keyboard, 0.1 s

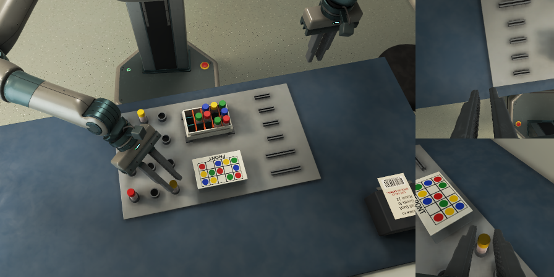R -99 910 294, 59 71 -39, -55 0 -84, 28. L 289 778 611, 0 100 0, -98 0 -20, 17. Base. Camera 1791, 0 91 42, 100 0 0

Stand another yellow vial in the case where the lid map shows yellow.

R> x28
